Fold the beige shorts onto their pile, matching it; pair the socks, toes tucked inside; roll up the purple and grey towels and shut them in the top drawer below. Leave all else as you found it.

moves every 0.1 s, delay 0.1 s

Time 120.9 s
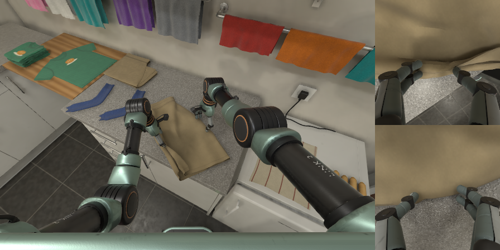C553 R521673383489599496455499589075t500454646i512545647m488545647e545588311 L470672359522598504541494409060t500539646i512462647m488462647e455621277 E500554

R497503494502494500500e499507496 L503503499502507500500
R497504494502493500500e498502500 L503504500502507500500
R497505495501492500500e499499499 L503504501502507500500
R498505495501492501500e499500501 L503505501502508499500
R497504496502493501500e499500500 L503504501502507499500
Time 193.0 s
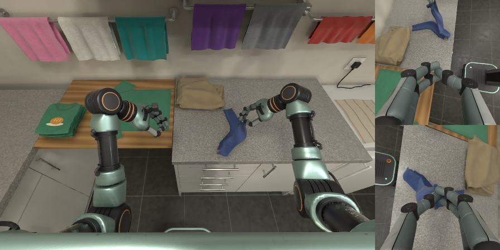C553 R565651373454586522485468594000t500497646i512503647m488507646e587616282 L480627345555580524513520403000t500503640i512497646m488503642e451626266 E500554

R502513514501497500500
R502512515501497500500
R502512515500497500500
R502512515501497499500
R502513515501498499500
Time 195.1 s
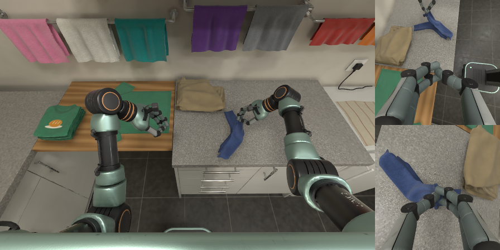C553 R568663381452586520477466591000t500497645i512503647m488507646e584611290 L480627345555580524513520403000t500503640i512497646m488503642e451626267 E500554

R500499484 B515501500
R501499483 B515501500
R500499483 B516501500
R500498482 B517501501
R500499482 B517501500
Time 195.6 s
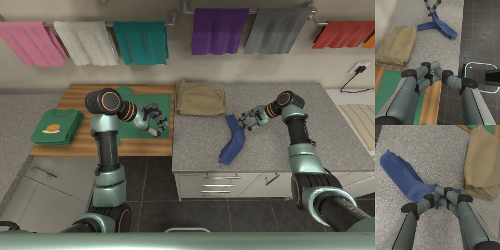C553 R568663373452586520477466591000t500497645i512503647m488507646e587616283 L480627345555580524513520403000t500503640i512497646m488503642e451626267 E500554

R500499482 B517501500
R500499482 B517501500
R501499482 B517501500
R500499483 B516500500
R500499484 B515500500
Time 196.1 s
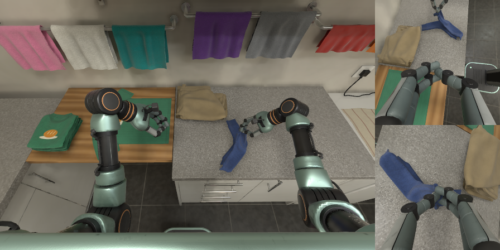C553 R569663364452586520477466591000t500497645i512503647m488507646e590619273 L480627345555580524513520403000t500503640i512497646m488503642e451626267 E500554

R501499484 B514501500
R501499486 B513501500
R499498487 B511501501
R499498489 B510500501
R500499491 B508500500
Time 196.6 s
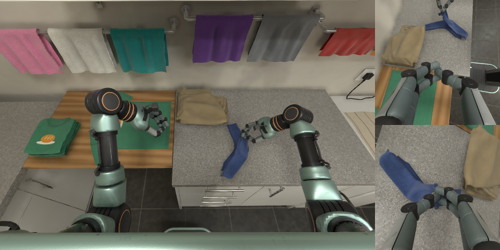C553 R569663358452586520477466591000t500497645i512503647m488507646e594620267 L480627345555580524513520403000t500503640i512497646m488503642e451626266 E500554

R500499492 B507500500
R500499493 B505501500
B503500500
R499499497
hold
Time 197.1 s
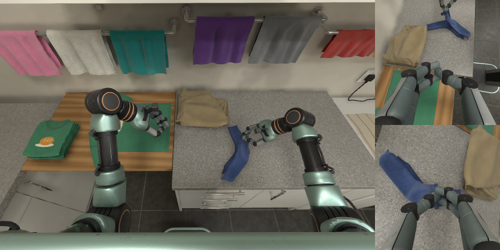C553 R569663355452585520477466591000t500497645i512503647m488507646e595620264 L480627345555580524513520403000t500503640i512497646m488503642e451626266 E500554

hold
hold
Li500502499
hold
hold
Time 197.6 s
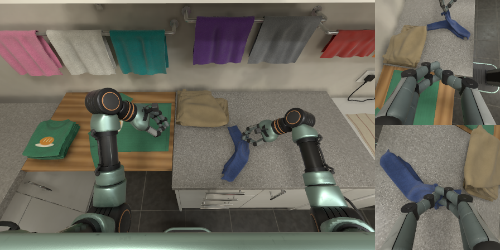C553 R569663355452585519477466591000t500497645i512503647m488507646e595620264 L480627345555580524513520403000t500503640i512497646m488503642e451626266 E500554

hold
hold
R500499502
R500500506499499500500
R500501510498498500500
R499502513498498499500
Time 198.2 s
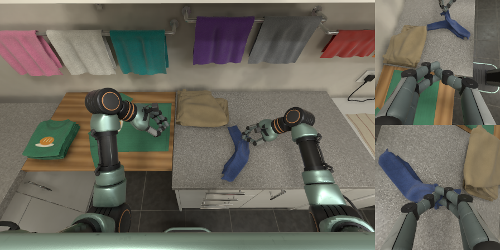C553 R570664357452586518476467591000t500497645i512503647m488507646e593620268 L480627345555580524513520403000t500503640i512497646m488503642e451626267 E500554

R500502514498498499500
R500502513498498499500
R500501510
R500500506499499499500
R500499502
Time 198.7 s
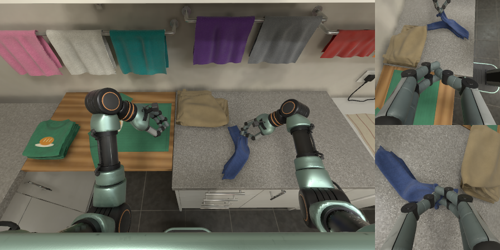C553 R570665363452587514473470592000t500497645i512503647m488507646e590617276 L480627345555580524513520403000t500503640i512497646m488503642e451626266 E500554

hold
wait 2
R499499499
R499499500
hold
R499499500
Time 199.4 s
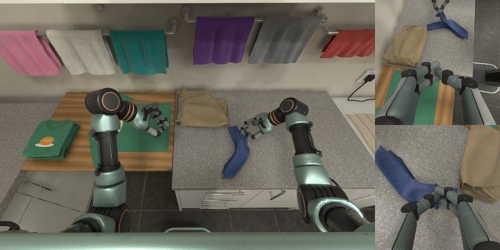C553 R570665364452587513472471592000t500497645i512503647m488507646e589617277 L480627345555580524513520403000t500503640i512497646m488503642e451626266 E500554

hold
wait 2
L499500499
R500498498e501503502 L499504499e500504501
Re502508502 L500509499e500509501
Re503512502 L500513498e500514502
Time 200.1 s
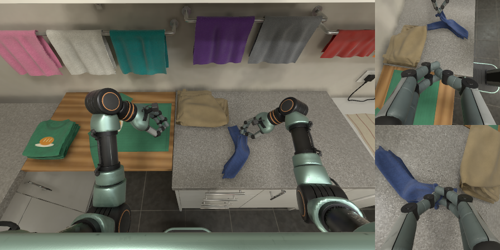C553 R570664364452587513472471592000t500497645i512503647m488507646e589618277 L480627345555580524513520403000t500503640i512497646m488503642e451627266 E500554

Re503514503 L500514499e500516502
Re503515504 L499516499e499518502
Re503515504 L499517499e499518502
Re503514504 L499516499e500517501
R499499499e502512504 L499513498e500514501
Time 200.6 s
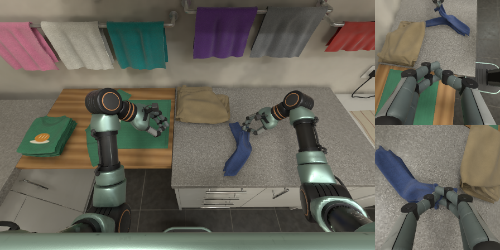C553 R570655364452587513472471592000t500497645i512503647m488507646e591617278 L480627345555580524513520403000t500503640i512497646m488503642e451627266 E500554

Re501508504 L499509498e500510501
L500505499e500505501
L500501499
hold
hold
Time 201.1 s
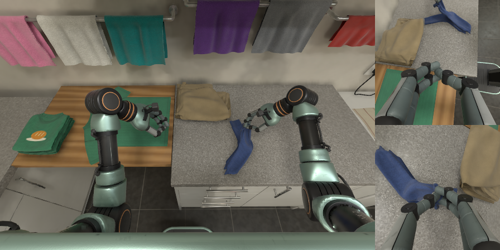C553 R570652364452587513472471592000t500497645i512503647m488507646e592615278 L480627345555580524513520403000t500503640i512497646m488503642e451626266 E500554

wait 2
R499501503499499500500
R499504507
R499507511498498500500
R499509513497498499500
R499510514496498499500
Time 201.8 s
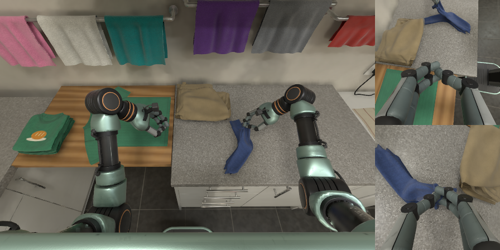C553 R570654368452587510470473592000t500497645i512503647m488507646e588613285 L480627345555580524513520403000t500503640i512497646m488503642e451626266 E500554

R498512513496498499500
R499513512497498499500
R499513511497498498500
R499514510497498498500
R498514509497498499500
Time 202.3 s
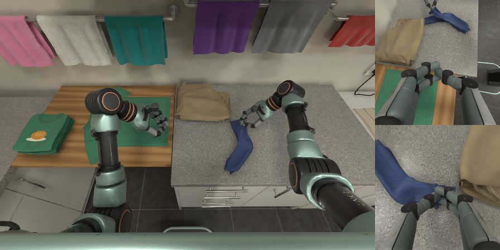C553 R569661375453588502467480592000t500497645i512503647m488507646e583606296 L480627345555580524513520403000t500503640i512497646m488503642e451626266 E500554

R498515508497499499500
R498515507497499498500
R497514506
R498511505499499499500
R499510503499499499500
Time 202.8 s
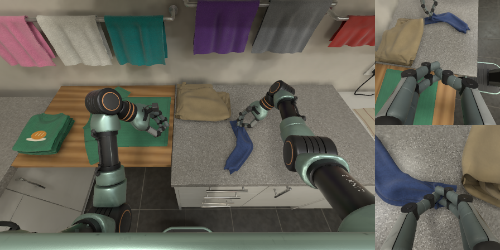C553 R568670379455589496464485592000t500497645i512503647m488507646e579595306 L480627345555580524513520403000t500503640i512497646m488503642e451626266 E500554

R498508501
R498505499500500498500
R499503497
hold
hold
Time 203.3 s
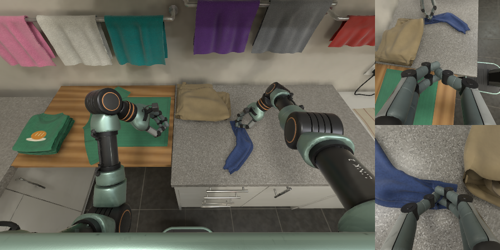C553 R568673380456590496463487592000t500497645i512503647m488507646e578585312 L480627345555580524513520403000t500503640i512497646m488503642e451626266 E500554

hold
R499498499501500500500t500528480i500476486m500479489e500506497
R499498500503500501500t500516489i500488492m500489494
R498498500503500501500t500492498i500509498m500507499 L499499499
R498498499503500501500t500477500i500521500m500518501
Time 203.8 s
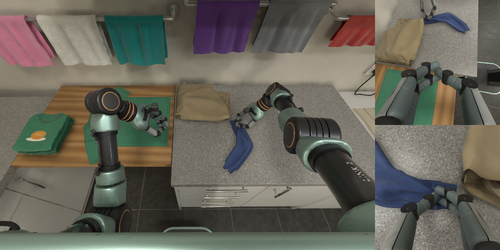C553 R568673381456590498463484592000t500496644i512505646m488507645e578590310 L480627345555580524513520403000t500503640i512497646m488503642e451626266 E500554

R498498500503500502500t500474501i500524500m500521501
R499499500503500502500m500515502
R499497501504500501500t500493500i500507500m500506500
R498498500503500501500t500499500m500501500
R498498499503500502500t500501500
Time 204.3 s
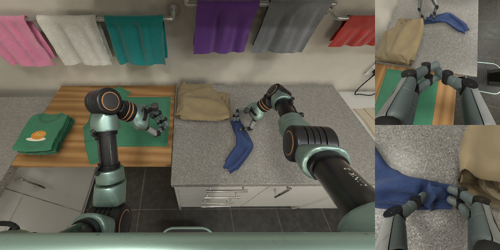C553 R567673383453588503464477590038t500472645i512527646m488526646e579594307 L480627345555580524513520403000t500503640i512497646m488503642e451626266 E500554

R499498501503500502500
R499499499503500501500
R498497501503500501500
hold
hold
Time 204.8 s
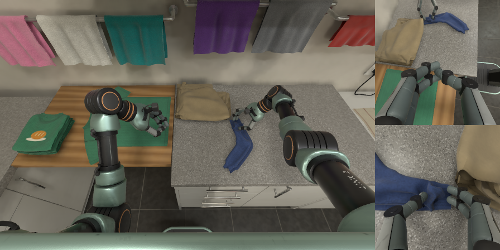C553 R567673384451587507464473589037t500472645i512527646m488526646e580596306 L480627345555580524513520403000t500503640i512497646m488503642e451626266 E500554

R500499498501500500500
hold
hold
Li500501499
R499498498t500501501
R500493498t500490501i500509500m500509500
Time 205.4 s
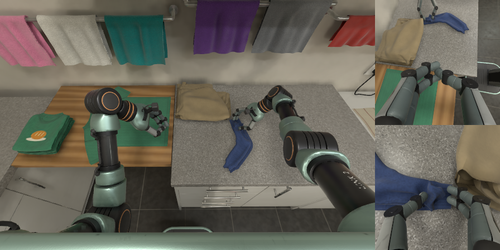C553 R567673384451587507464472589037t500473645i512527646m488526646e580596306 L480627345555580524513520403000t500503640i512497646m488503642e451626266 E500554

R500484497499502500500t500486500i500510500m500511500 Li500501500
R501476493499505499500t500489500
R500472487498508499500t500496499
R499475484496511498500
R497483484494513497500t500501500
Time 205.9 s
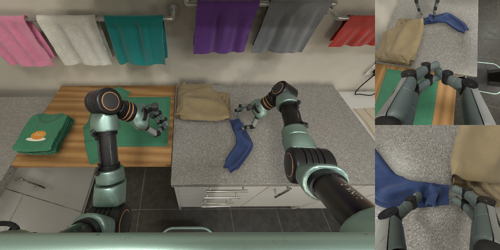C553 R568662380454588510474476594058t500461645i512536646m488537646e582607296 L480627345555580524513520403000t500503640i512497646m488503642e451626266 E500554

R496491485493514495500
R494494483492514495500
R493494479492514495500
R492494475492514495500
R492494473492515494500
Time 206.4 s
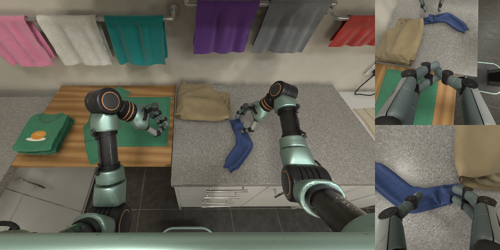C553 R565659371465593508497490599058t500462645i512536646m488537646e580614287 L480627345555580524513520403000t500503640i512497646m488503642e451626266 E500554

R491495472492515494500
R490496471492514495500
R490496471492514495500
R491496472492514495500
R492497474493514495500 Li500502499
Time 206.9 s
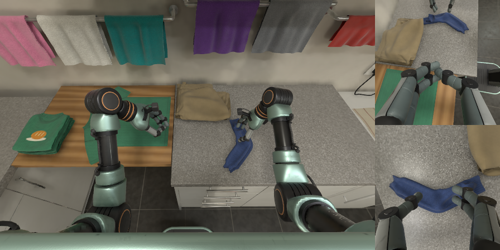C553 R561657356476597503523503597058t500462645i512536646m488537646e575621278 L480627345555580524513520403000t500503640i512497646m488503642e451626266 E500554

R491498474494515495500
R490499472498515496500
R489502469501515495500
R488507465502515493500
R487511464500515491500
